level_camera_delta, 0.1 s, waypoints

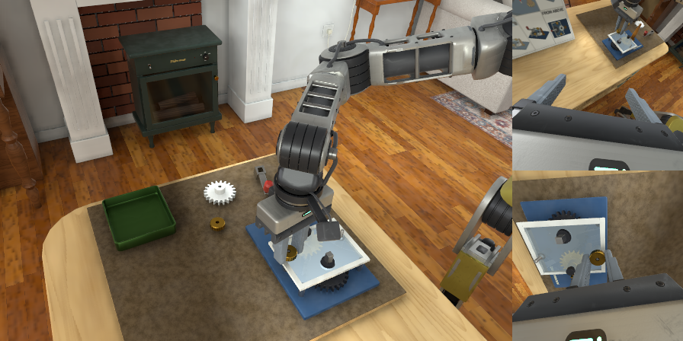R 76 530 434, 0 100 0, -80 0 -61, 26. L 455 345 250, -73 67 16, 25 4 97, 110. Base. Camera 601, 3 64 77, 100 -4 0

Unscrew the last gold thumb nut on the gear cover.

R500500500500447500474 L500500500 B500500500
